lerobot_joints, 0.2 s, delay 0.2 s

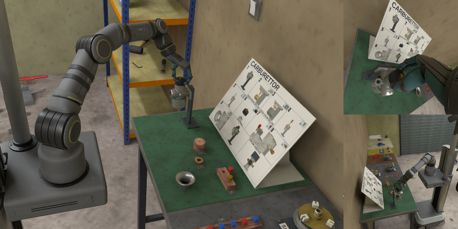R joints -57 48 -27 55 -18 74 86, 526 304 216, 0 0 -100, 75 -67 0, 33, tips 14 15 105, 21 61 105, 6 62 105. Torso joints 578. Base. Camera 89 -865 903, 27 78 -56, 95 -29 6
{"j1.pos": -57.2, "j2.pos": 48.3, "j3.pos": -26.6, "j4.pos": 55.4, "j5.pos": -17.6, "j6.pos": 74.0, "j7.pos": 85.9, "grip.pos": 41, "thumb_x.pos": 13.9, "thumb_y.pos": 15.3, "thumb_z.pos": 104.5, "index_x.pos": 20.6, "index_y.pos": 60.8, "index_z.pos": 105.3, "middle_x.pos": 5.7, "middle_y.pos": 61.7, "middle_z.pos": 105.0, "t1.pos": 577.5, "forward.pos": 0.0, "left.pos": 0.0, "turn_left.pos": 0.0}

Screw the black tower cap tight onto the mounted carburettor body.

{"j1.pos": -57.3, "j2.pos": 48.0, "j3.pos": -26.6, "j4.pos": 55.8, "j5.pos": -17.8, "j6.pos": 73.9, "j7.pos": 85.6, "grip.pos": 26, "thumb_x.pos": 13.9, "thumb_y.pos": 14.4, "thumb_z.pos": 104.5, "index_x.pos": 20.6, "index_y.pos": 62.1, "index_z.pos": 105.2, "middle_x.pos": 5.8, "middle_y.pos": 63.1, "middle_z.pos": 105.1, "t1.pos": 577.7, "forward.pos": 0.0, "left.pos": 0.1, "turn_left.pos": 0.0}
